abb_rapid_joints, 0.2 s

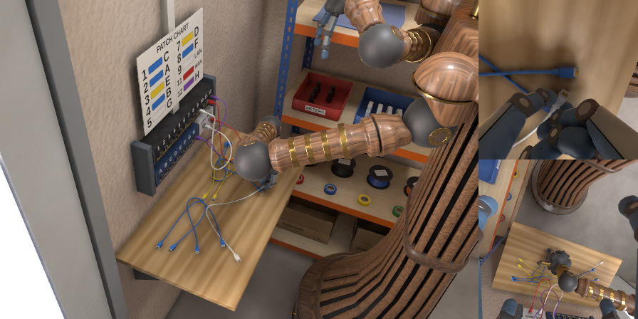R joints -73 104 57 136 -132 -113 -138, 356 -166 592, -19 15 -97, 43 90 5, 195, tips 0 -110 179, 109 0 179, 0 109 179, -109 0 179. L joints 24 72 -118 102 -114 68 -43, 529 -4 31, -2 -1 -100, -65 -76 2, 0, tips 0 -21 146, 14 -2 182, 0 25 104, -14 2 181. Torso joints 479. Base. Camera 266 1226 1254, 22 -72 -66, -94 -34 5
T_ROB_R: MoveAbsJ [-72.7,103.8,57.1,136.2,-132.0,-112.8,-138.0], vmax, fine, tool0;
T_ROB_R: g_MoveTo 195.4;
T_ROB_R: Set_thumb [0.0,-109.7,178.9];
T_ROB_R: Set_index [109.4,0.0,179.0];
T_ROB_R: Set_middle [0.0,109.5,179.0];
T_ROB_R: Set_ring [-109.4,0.0,179.0];
T_ROB_L: MoveAbsJ [23.5,72.4,-117.6,102.5,-113.7,67.9,-43.1], vmax, fine, tool0;
T_ROB_L: g_MoveTo 0.0;
T_ROB_L: Set_thumb [0.0,-21.1,146.3];
T_ROB_L: Set_index [14.3,-1.8,182.2];
T_ROB_L: Set_middle [0.0,24.7,104.2];
T_ROB_L: Set_ring [-13.5,1.6,181.1];
Set_torso [479.1];
Set_base [0.0,0.0,0.0];

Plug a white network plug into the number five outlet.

T_ROB_R: Set_thumb [0.0,-109.6,178.9];
T_ROB_R: Set_middle [0.0,109.4,179.0];
T_ROB_L: Set_thumb [0.0,-26.1,142.3];
T_ROB_L: Set_index [22.3,1.2,183.2];
T_ROB_L: Set_middle [0.0,25.4,111.3];
T_ROB_L: Set_ring [-18.5,1.6,181.1];
Set_base [0.2,0.0,0.0];
